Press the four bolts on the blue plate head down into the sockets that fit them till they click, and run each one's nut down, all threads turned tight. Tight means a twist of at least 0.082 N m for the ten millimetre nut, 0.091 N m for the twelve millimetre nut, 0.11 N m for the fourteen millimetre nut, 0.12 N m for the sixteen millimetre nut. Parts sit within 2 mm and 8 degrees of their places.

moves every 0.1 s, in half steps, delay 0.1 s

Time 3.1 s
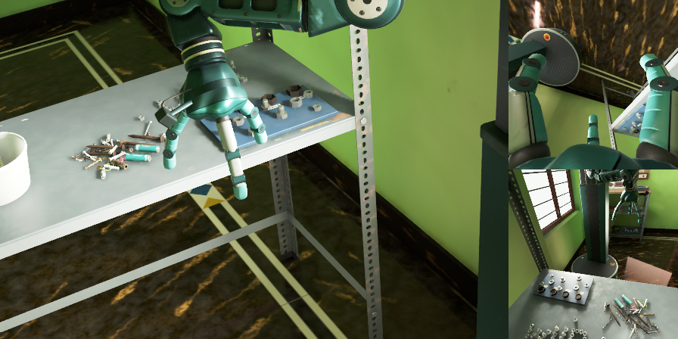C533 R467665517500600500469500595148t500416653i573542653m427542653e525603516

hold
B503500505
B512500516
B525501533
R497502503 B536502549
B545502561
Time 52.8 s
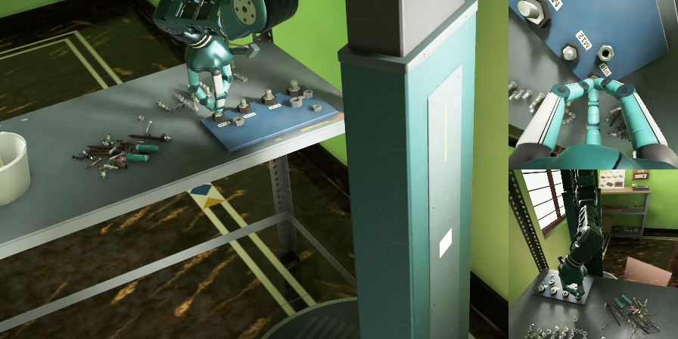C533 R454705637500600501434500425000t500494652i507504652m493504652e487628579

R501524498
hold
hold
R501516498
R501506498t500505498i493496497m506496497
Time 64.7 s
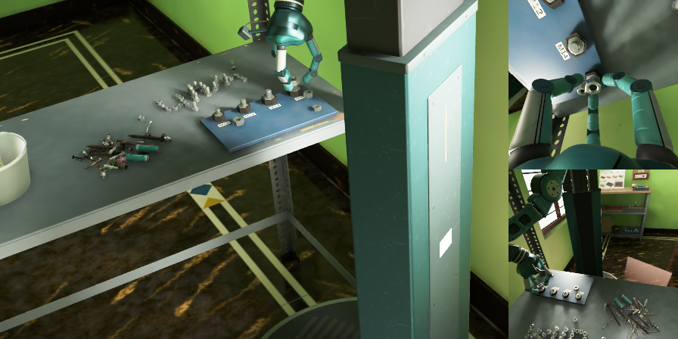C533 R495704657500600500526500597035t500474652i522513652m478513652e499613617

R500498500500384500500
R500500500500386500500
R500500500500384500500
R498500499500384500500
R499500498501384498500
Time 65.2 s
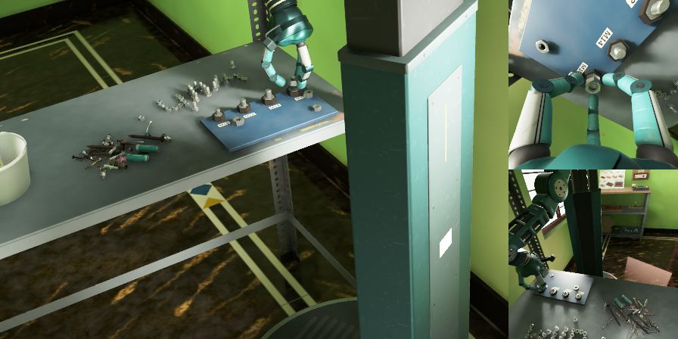C533 R495704657499600500429499571035t500474652i522513652m478513652e492616612

R501500498501384498500
R501502498501386498500
R501502498500384500500
R501500498500384500500
R501500498500384500500
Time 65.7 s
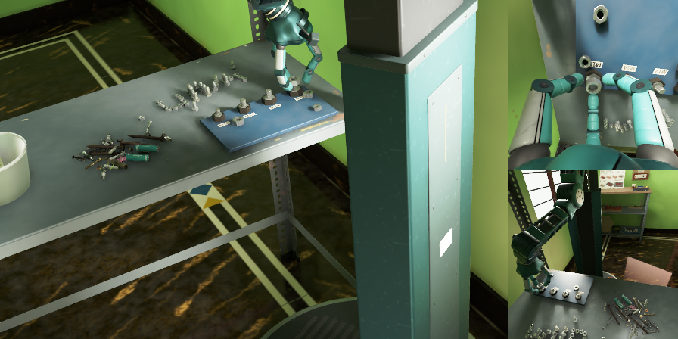C533 R495704657500600500403500474035t500474652i522513652m478513652e493625592

R501500498500386500500
R501502498500386500500t500501500i499500500m501500500
R500502500502392501500t500507500i494497500m506497500
R500500500502402501500t500503500i499499500m502499500
R502498501502432501500t500504498i495497498m505497498
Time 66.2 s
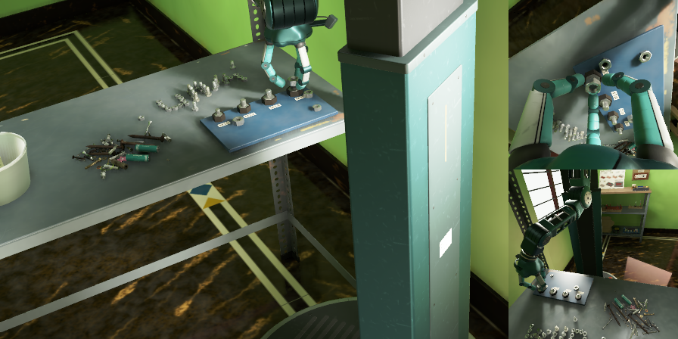C533 R495704657500600499467499406028t500478652i519511652m481511652e498629578

R502500501502468501500t500503500i498499500m502499500
Rt500504501i497498501m503498501
R500500500t500502501
Rt500499500i497498500m503498500
R500500500498522499500t500503498i497498498m503498498
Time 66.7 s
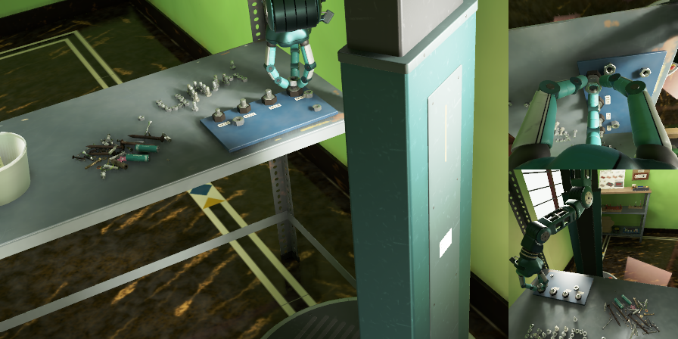C533 R495704657500600500481500402023t500480653i517510653m483510653e498629576

R500502500498556499500t500507497i493496496m507496496
R500500500500586500500t500510496i489494494m511494494
R500500500500604500500t500510496m511493494
R500500500501614498500
R499500502501616498500
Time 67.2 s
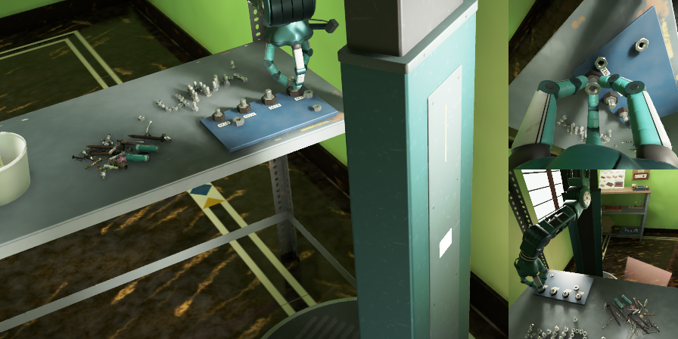C533 R495705657500600499419499441020t500482652i515509652m484509652e495628585

R499498502501616498500
R499498502500616500500
R499500502500616500500
R499500502500618500500
R499498502499618502500
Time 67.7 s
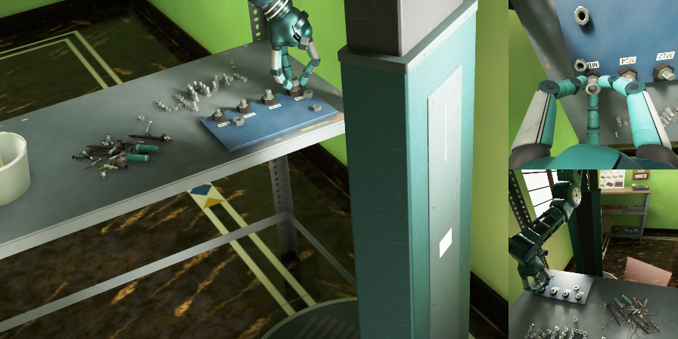C533 R495705657501600500408501540020t500482652i515509652m484509652e491620605

R501498502499616502500
R501498502499616502500
R500498500499618502500
R500498500499618502500
R502500501499618502500
